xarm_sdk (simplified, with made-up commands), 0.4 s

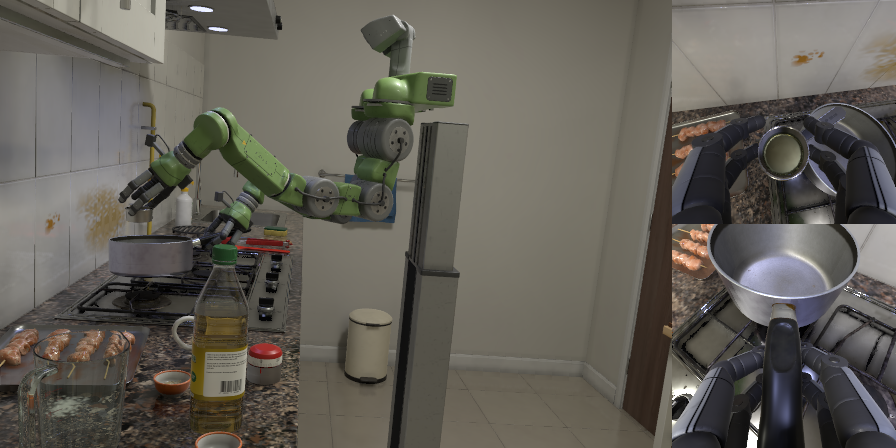R 526 202 118, 51 38 -77, 59 -81 -1, 0, tips 18 -8 144, 18 2 144, -18 4 146, -18 -5 146. L 663 433 261, 69 -13 -71, -18 -98 0, 41, tips 18 29 146, 18 -29 147, -18 -33 147, -18 33 147. Base. Camera 296 1785 441, -6 -99 -14, -100 5 8
right.set_servo_cartesian([525.8, 202.3, 117.7, -179.6, -39.7, 35.9])
right.set_gripper_position(0)
right.move_thumb(18.1, -8.0, 144.1)
right.move_index(18.4, 2.1, 144.0)
right.move_middle(-18.4, 3.9, 145.8)
right.move_ring(-18.4, -5.3, 145.7)
left.set_servo_cartesian([663.0, 433.0, 260.9, 179.7, -44.8, -9.9])
left.set_gripper_position(279)
left.move_thumb(18.4, 28.8, 146.4)
left.move_index(18.4, -28.6, 146.7)
left.move_middle(-18.4, -33.1, 146.9)
left.move_ring(-18.4, 32.6, 146.8)
base.move(0.0, 0.0, 0.0)

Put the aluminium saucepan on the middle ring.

right.set_servo_cartesian([518.9, 118.5, 119.3, -180.0, -40.5, 46.3])
right.move_thumb(18.4, 17.8, 127.3)
right.move_index(18.4, -34.8, 114.1)
right.move_middle(-18.4, -36.9, 111.8)
right.move_ring(-18.4, 35.7, 112.7)
left.set_servo_cartesian([662.6, 432.1, 261.6, 179.8, -44.8, -10.0])
left.move_thumb(18.4, 28.7, 146.1)
left.move_index(18.4, -29.1, 146.0)
left.move_middle(-18.4, 7.9, 130.9)
left.move_ring(-18.4, -7.4, 130.8)
